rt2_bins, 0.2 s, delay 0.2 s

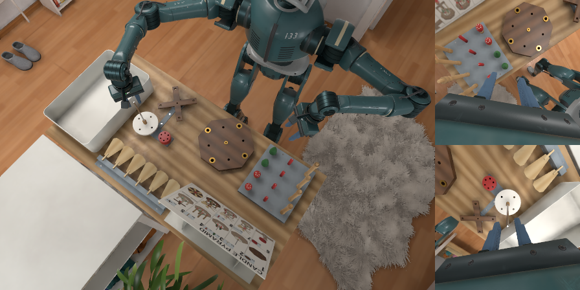R 543 -380 1060, -1 0 -100, 78 -62 -1, 30. L 379 209 1066, 19 -28 -94, -81 -59 0, 46. Base. Camera 889 176 2078, -31 -17 -94, -47 89 -1

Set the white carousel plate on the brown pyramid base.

0 128 128 118 128 128 128 186 128 128 128 128 128 128 149 128 128 128
